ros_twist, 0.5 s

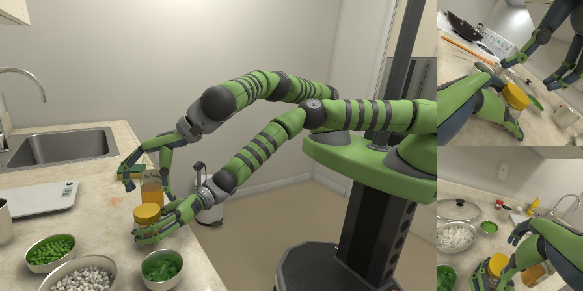R 909 30 120, 24 5 -97, 81 -55 17, 84, tips 15 -9 143, 23 90 144, 6 90 144. L 935 12 23, 90 -30 -31, -35 -93 -12, 63, tips 15 -3 148, 23 -81 144, 6 -82 144. Camera 1000 531 408, -44 -83 -34, -89 46 2

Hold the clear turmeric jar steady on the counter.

right_twist: {linear: {x: 0.003, y: 0.002, z: -0.087}, angular: {x: 0.02, y: 0.01, z: -0.02}}
right_gripper: {position: 0.084}
right_thumb: {thumb_x: 0.000, thumb_y: 0.000, thumb_z: 0.000}
right_index: {index_x: 0.000, index_y: 0.000, index_z: 0.000}
right_middle: {middle_x: 0.000, middle_y: 0.000, middle_z: 0.000}
left_twist: {linear: {x: -0.007, y: 0.001, z: -0.006}, angular: {x: 0.00, y: 0.00, z: 0.00}}
left_gripper: {position: 0.048}
left_thumb: {thumb_x: 0.000, thumb_y: 0.000, thumb_z: 0.000}
left_index: {index_x: 0.000, index_y: -0.001, index_z: 0.002}
left_middle: {middle_x: 0.000, middle_y: 0.000, middle_z: 0.000}
